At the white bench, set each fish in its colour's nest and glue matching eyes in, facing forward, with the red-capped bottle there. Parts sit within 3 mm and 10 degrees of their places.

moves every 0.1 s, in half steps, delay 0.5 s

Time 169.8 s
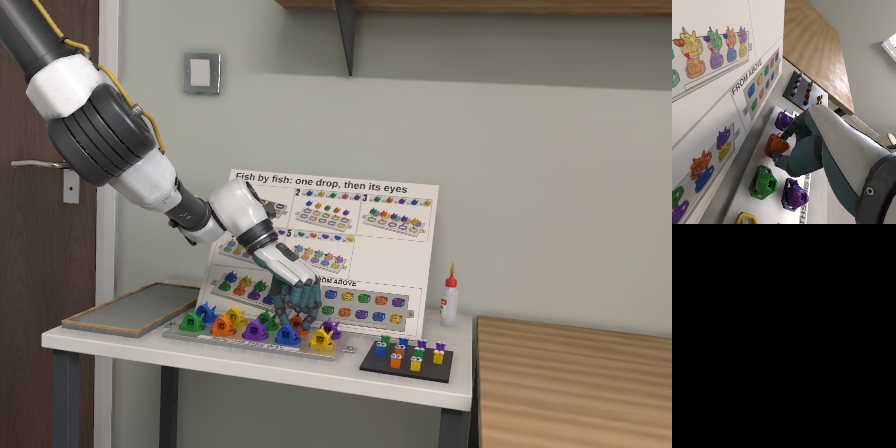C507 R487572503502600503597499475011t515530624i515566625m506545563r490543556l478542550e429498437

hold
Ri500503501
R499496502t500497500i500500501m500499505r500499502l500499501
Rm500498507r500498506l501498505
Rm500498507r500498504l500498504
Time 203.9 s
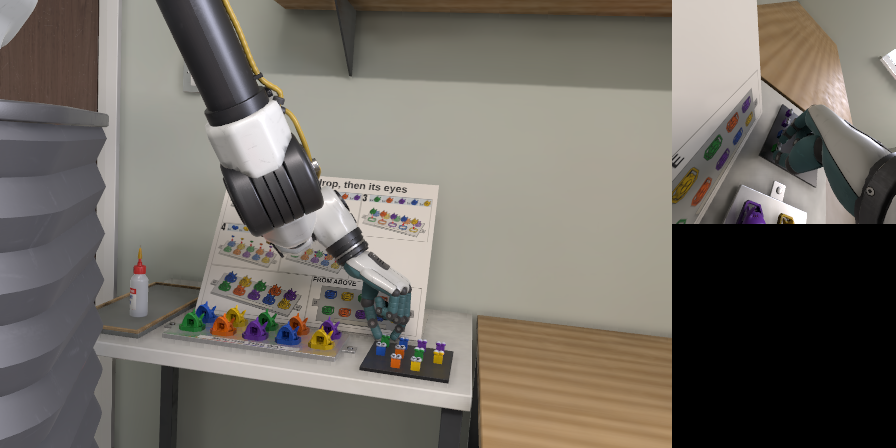C507 R525572496505600499597495478005t515533625i515561625m506544571r490541563l479540557e483509424

hold
hold
hold
R493494501496494505500
R488492503490486509500
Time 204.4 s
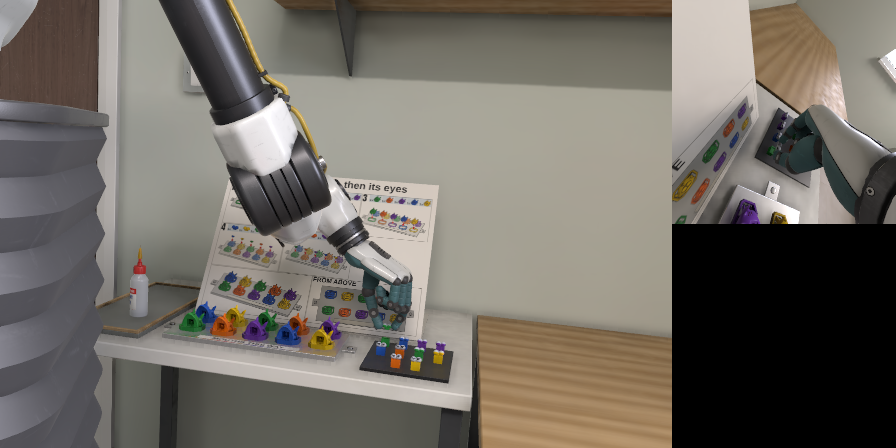C507 R526568496505600499598495478004t515533625i515561625m506544571r490541563l479540557e484508422

R480488507483472515500
R472488510478462521500
R467486512474454526500
R462486512473450528500
R461486510475448528500
R461488510479446528500
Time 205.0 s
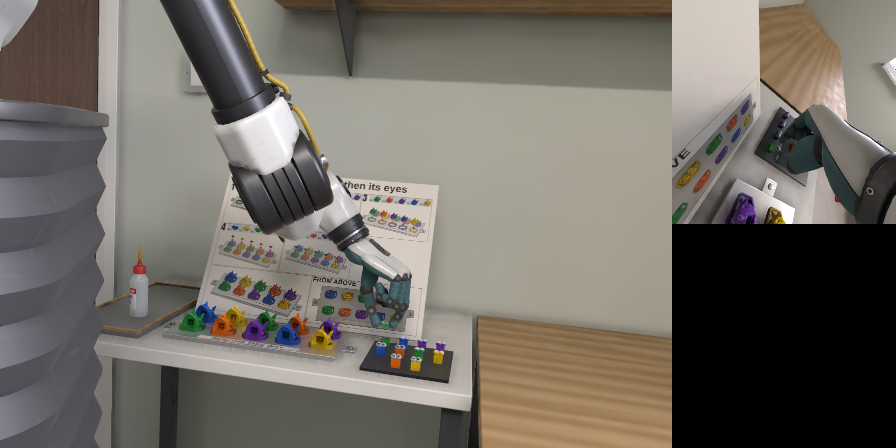C507 R524567496501600494599498485004t515533625i515561625m506544571r490541563l479540557e485508423

R463488510482444527500
R461488510482444527500
R462488508485444526500
R462488508489444526500
R462490508491442527500
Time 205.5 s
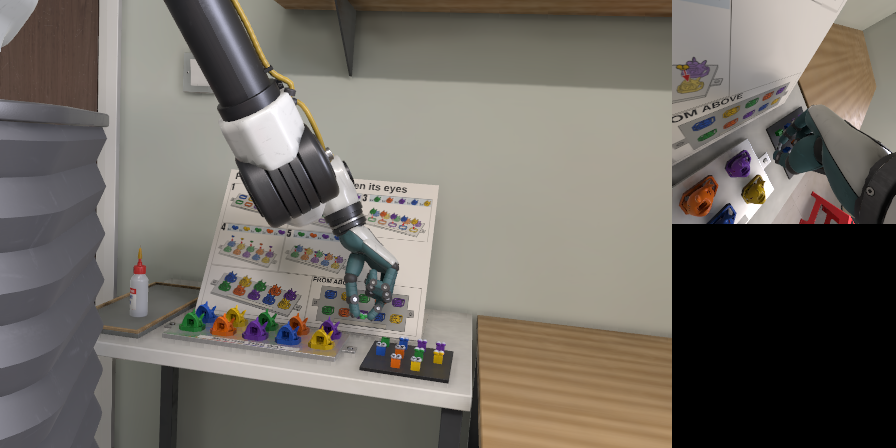C507 R516565498487595472596519520004t515533625i515561625m506544571r490541563l479540557e486506426

R460490507492442525500
R460490507494442524500
R460490507496440524500
R460492507499440523500
R463492506501440524500
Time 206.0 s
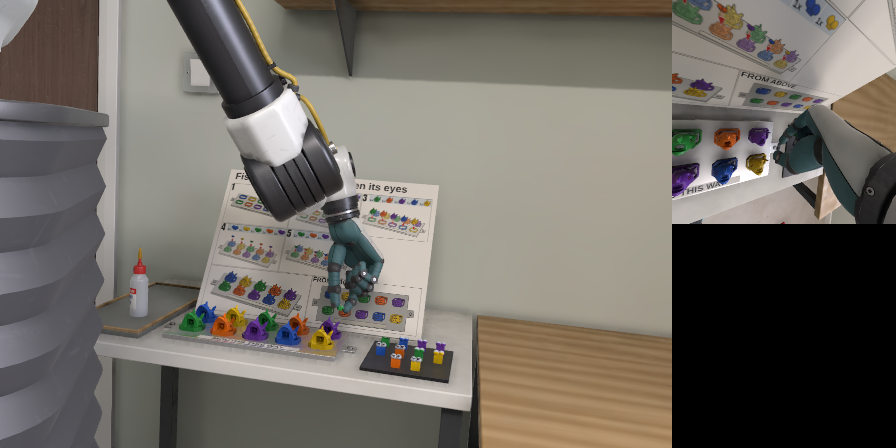C507 R506562500485586451569545557004t515533625i515561625m506544571r490541563l479540557e487504428

R461492505503440523500
R463492506505440524500
R463492506506440522500
R463492506508440521500
R464494504510442522500
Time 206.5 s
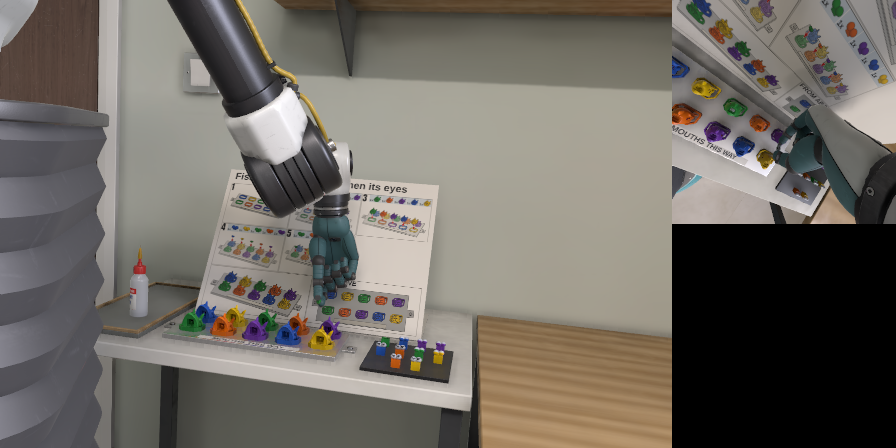C507 R496560501497581442516558580004t515533625i515561625m506544571r490541563l479540557e487504430

R464496504512442523500
R465496505515442521500
R466496503517442520500
R469496502519442521500
R471498503520442519500
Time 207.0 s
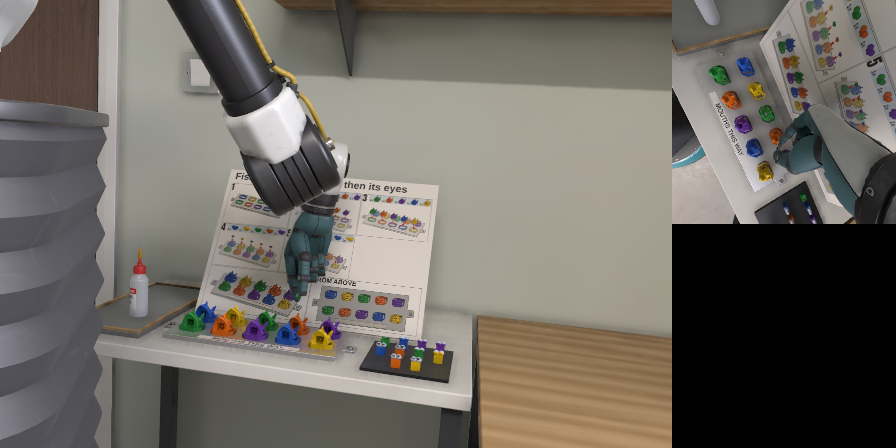C507 R488559503511585448462552576004t515533625i515561625m506544571r490541563l479540557e487503432

R471500503522444520500
R473504502523446518500
R480514500522454516500
R486522498516466513500
R490522498509480508500
